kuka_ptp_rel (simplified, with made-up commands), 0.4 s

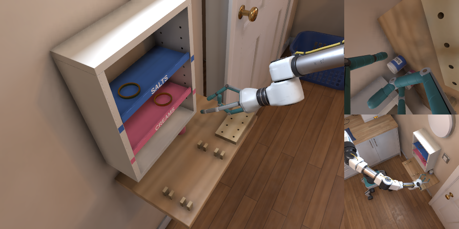R joints 66 58 -107 54 -153 -18 123, 706 -500 56, 82 21 -53, -47 77 -42, 70, tips 0 -40 200, -38 -22 123, -35 20 200. Torso joints 434. Base. Camera 326 82 759, 49 -49 -72, -77 -62 -10

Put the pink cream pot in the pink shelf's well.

PTP_REL {A1 -22.85, A2 1.05, A3 26.78, A4 8.36, A5 35.32, A6 3.30, A7 -46.28}
GRIP(70.7)
